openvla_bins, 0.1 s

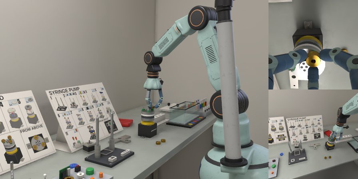R 97 86 1458, -1 99 14, 43 13 -89, 23, tips 0 -20 146, 17 10 146, -17 10 146. Base. Camera 1340, 1 -99 -13

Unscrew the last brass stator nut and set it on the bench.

128 128 128 128 149 131 45 128 128 128 128 128 128 128 128 128 128 128 128
